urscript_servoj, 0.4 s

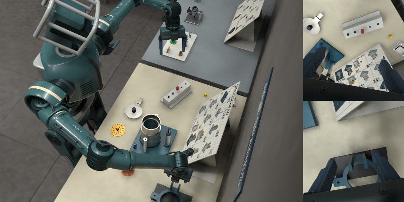R joints 93 24 -116 58 -64 66 -63, 595 -168 972, -1 18 -98, 100 1 0, 65. L joints 109 88 -89 119 -73 94 -22, 361 354 1167, 15 -21 -97, 83 56 0, 100. Torso joints 487. Base. Camera 680 -784 2294, -21 57 -79, 92 38 3
servoj([1.6259, 0.4114, -2.0200, 1.0127, -1.1180, 1.1572, -1.0988]) # right
rq_move(104) # right
servoj([1.9091, 1.5289, -1.5461, 2.0763, -1.2786, 1.6360, -0.3852]) # left
rq_move(23) # left
set_torso([0.487])
set_base([0.000, 0.000, 0.0000])

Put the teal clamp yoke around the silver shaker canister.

servoj([1.5473, 0.4198, -2.0207, 0.9533, -1.1379, 1.1047, -1.1634]) # right
servoj([1.9087, 1.5287, -1.5466, 2.0768, -1.2795, 1.6361, -0.3852]) # left
